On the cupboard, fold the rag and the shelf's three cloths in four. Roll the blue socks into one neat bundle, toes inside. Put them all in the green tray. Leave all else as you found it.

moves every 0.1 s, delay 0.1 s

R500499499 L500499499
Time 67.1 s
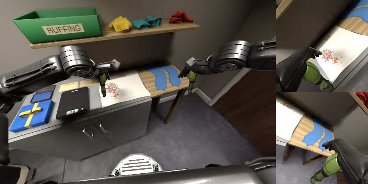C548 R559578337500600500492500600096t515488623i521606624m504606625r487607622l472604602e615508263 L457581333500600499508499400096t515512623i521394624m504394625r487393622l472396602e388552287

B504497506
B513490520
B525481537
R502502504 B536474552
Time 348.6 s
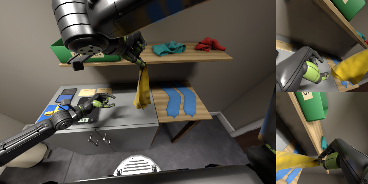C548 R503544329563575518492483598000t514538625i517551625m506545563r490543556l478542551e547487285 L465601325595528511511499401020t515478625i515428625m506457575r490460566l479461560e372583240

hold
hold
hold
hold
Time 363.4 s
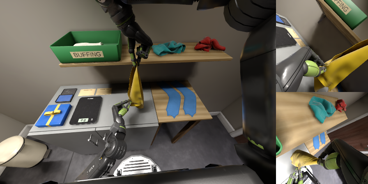C548 R499549336491597478588518545000t514538625i517551625m506545563r490543556l478542551e547498298 L485603324561512579579501439000t515459625i516448626m506455563r490457556l478458551e426629225

R509502497504491503500 L487493509497515503500e450481525
R510502497504491503500 L487493509497516504500e448475526
R509502497504491503500 L487492508497515504500e449470525
R509502496504490504500 L488492507497514504500
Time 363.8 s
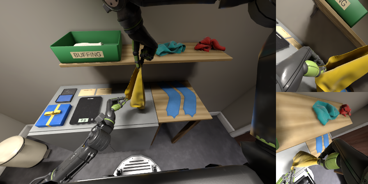C548 R502551335490598483580518557000t514538625i517551625m506545563r490543556l478542551e556496296 L480601328576518563564501423000t515459625i516448626m506455563r490457556l478458551e406621235

R509503496504490504500 L489492506497514505500
R509503497504491503500e519498495 L490491505497514505500
R508503497504491503500 L490491504497513506500
R507504496504491503500 L491490503497513508500
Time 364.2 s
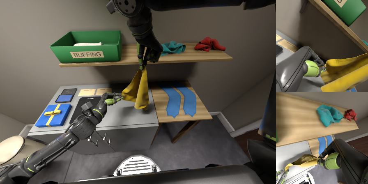C548 R506553334487598487570518569000t514538625i517551625m506545563r490543556l478542551e566495294 L476597330586526544545501411000t514458625i516448626m506455563r490457556l478458551e387606244

R507505496504491504500 L491489503497514510500
R508505497504490504500 L491489503496513510500
R508506497504490503500 L492488503497511510500
R508506497504491503500 L493488502497509510500
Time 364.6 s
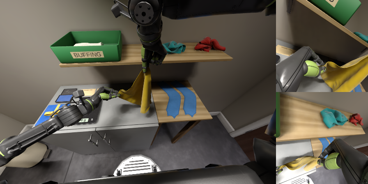C548 R508555334483598491560517578000t514538625i517551625m506545563r490543556l478542551e575497293 L472594331589538527529501404000t514458624i516447626m506455563r490457556l478458551e375586251

R507505496504491503500 L493489500498507510500
R506505496503492503500 L494489499498505509500
R506505497503492503500 L495490499498504508500
R505504498503492503500 L496490498499503508500
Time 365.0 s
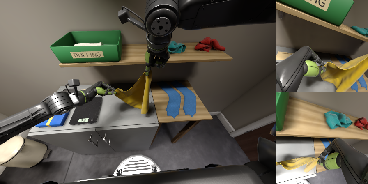C548 R511558333480598495546514588000t513538625i517551625m506545563r490543556l478542551e583500292 L468590331584552514516501401000t514458624i516447626m506455563r490457556l478458551e371573255

R505504497503493503500 L497490498499503508500
R505505497503493503500 L497490498499503508500
R505505497503492503500 L496490498499503508500
R505505497503493503500 L497490497499502508500
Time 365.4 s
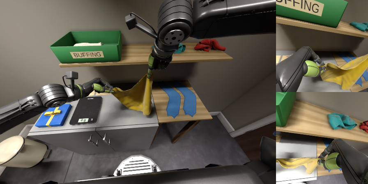C548 R512561332476597497535512593000t513539625i517551625m506545563r490543556l478542551e590503291 L466586331578562509511501401000t514457624i516447626m506455563r490457556l478458551e371568257

R504505497504493503500e513506495 L498490497499501508500
R504505497504493503500 L498490497499501509500
R504505497503493503500 L497489496500501509500
R503507497503492503500 L498488496500501509500
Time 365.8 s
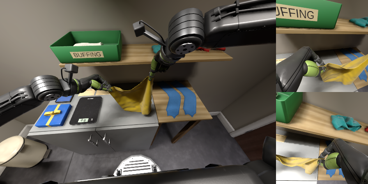C548 R514563332473596499525508597000t513539625i517550625m506545563r490543556l478542551e596506289 L464583330571571507509500400000t514457624i516447626m506455563r490457556l478458551e371565260

R503507497504491503500 L498488496500500511500
R504508496504490503500 L498487495500500512500e504486513
R504508496504490503500 L499486494501500512500e504486513
R503508497504491504500 L499486493501499512500
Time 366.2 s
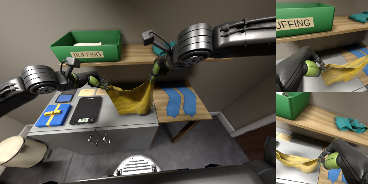C548 R515567331468595500510503599000t513539625i517550625m506545563r490543556l478542551e602512288 L462578328557582506508502400000t514457624i516447626m506455563r490457556l478458551e372560264

R503508497504492504500 L499487493501500511500
R502507497504492503500 L499488495501500510500
R502505497503493502500 L499491495500500508500
R501503498502495502500 L499493496500500506500
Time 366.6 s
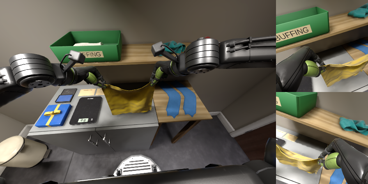C548 R515570330464593501496497600000t513539625i517550625m506545563r490543556l478542551e608519286 L460573326543590508508505400000t514457624i516447626m506455563r490457556l478458551e375556270

R501502498 L500495497501500504500
hold
R500499499
hold
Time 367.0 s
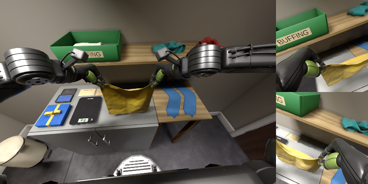C548 R516572330462593501492495600000t513539625i517550625m506545563r490543556l478542551e610521285 L460571325537593509508506401000t514457624i516447626m506455563r490457556l478458551e376554272

hold
hold
L500499499
R500499499
